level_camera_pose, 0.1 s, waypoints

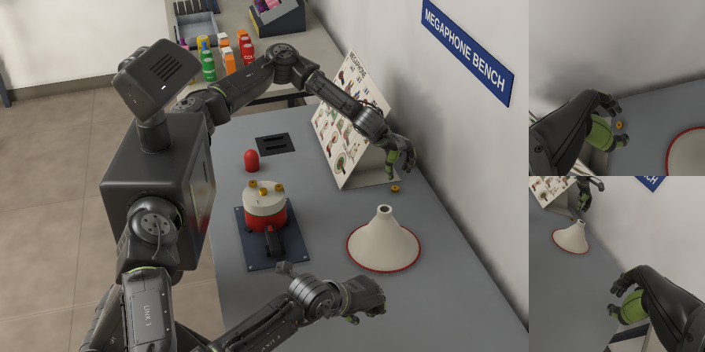R 113 961 823, 16 98 14, 76 -21 61, 19, tips 15 30 124, 24 64 125, 6 64 125, -10 40 66, -21 39 59. L 288 1031 1384, 0 100 -1, -82 -1 -57, 42, tips 15 -18 125, 24 -75 125, 7 -75 125, -10 -40 66, -21 -39 60. Base. Camera 1163, -5 59 80, 100 8 0
R528740456516598514576479561019t500500500i500500500m500500500r500500500l500500500 L572758596500600499418499443042t500500500i500500500m500500500r500500500l500500500 B500500500

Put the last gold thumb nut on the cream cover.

R528740456516598514576479562020l501500499 L576766603499600500436500423041r500499499l499500500
